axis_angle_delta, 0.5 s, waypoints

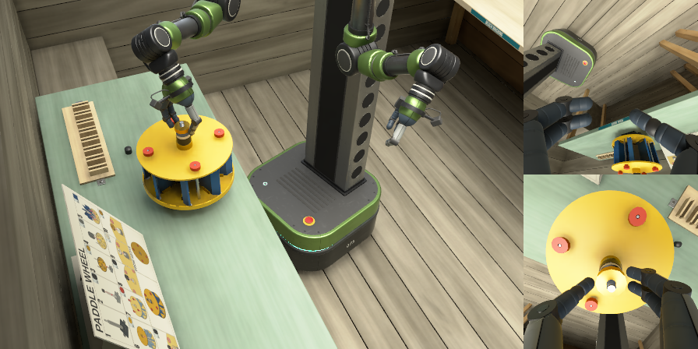R 651 117 241, 0 -1 -100, 23 -97 1, 45, tips 0 -31 145, 12 30 146, -12 31 147. L 234 479 202, 18 -30 -94, 87 50 1, 45, tips 0 32 129, 12 -30 130, -12 -31 131. Base. Camera 1232 1142 1230, -45 -54 -71, -76 64 -1

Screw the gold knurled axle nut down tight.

right position: 0.0 0.0 0.1; rotation: 0.02 0.01 1.00 25.8; gripper: 3.3; thumb: 0.0 0.6 0.0; index: 0.0 -0.5 0.0; middle: 0.0 -0.6 0.0
left position: -0.1 0.0 0.0; gripper: 4.6; thumb: 0.0 0.1 0.0; index: 0.0 0.0 0.0; middle: 0.0 0.0 0.0
base: 0.0 0.0 0.0
